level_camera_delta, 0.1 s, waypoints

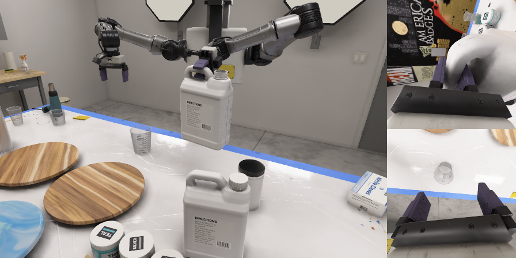R -361 262 1151, 0 100 0, -98 0 19, 94. L 23 176 899, -47 33 -82, 16 95 29, 24. Base. Camera 691, 0 41 91, 100 -1 0

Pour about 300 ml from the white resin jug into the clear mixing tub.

R500499499500500500500 L501493500500500498476 B383537343
